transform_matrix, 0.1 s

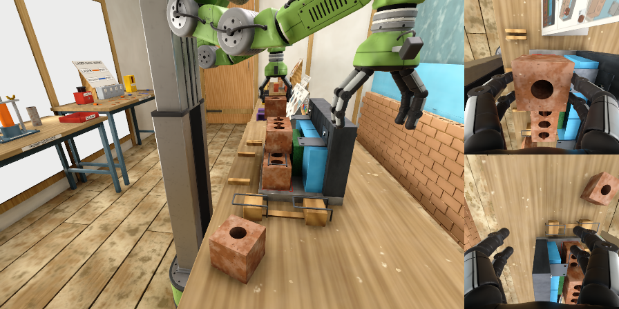R 415 -376 1048, 0 0 -100, -100 1 0, 103, tips 18 -60 146, 18 59 147, -18 59 147, -18 -60 147. L 246 165 996, 2 1 -100, 100 -1 2, 85, tips 18 51 147, 18 -49 147, -18 -49 147, -18 51 147. Base. Camera 219 -834 1167, -16 90 -40, 99 15 -3
right matrix: -0.010 -1.000 -0.005 0.415 -1.000 0.010 0.000 -0.376 0.000 0.005 -1.000 1.048; gripper: 0.103; thumb: 0.018 -0.060 0.146; index: 0.018 0.059 0.147; middle: -0.018 0.059 0.147; ring: -0.018 -0.060 0.147
left matrix: 0.015 1.000 0.023 0.246 1.000 -0.015 0.013 0.165 0.013 0.023 -1.000 0.996; gripper: 0.085; thumb: 0.018 0.051 0.147; index: 0.018 -0.049 0.147; middle: -0.018 -0.049 0.147; ring: -0.018 0.051 0.147
base: 0.000 0.000 0.000

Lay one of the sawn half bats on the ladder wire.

right matrix: -0.010 -1.000 -0.005 0.414 -1.000 0.010 0.001 -0.376 -0.001 0.005 -1.000 1.048
left matrix: 0.015 1.000 0.004 0.247 1.000 -0.015 0.005 0.160 0.005 0.004 -1.000 0.980; gripper: 0.070; thumb: 0.018 0.040 0.147; index: 0.018 -0.024 0.145; middle: -0.018 -0.024 0.145; ring: -0.018 0.023 0.144
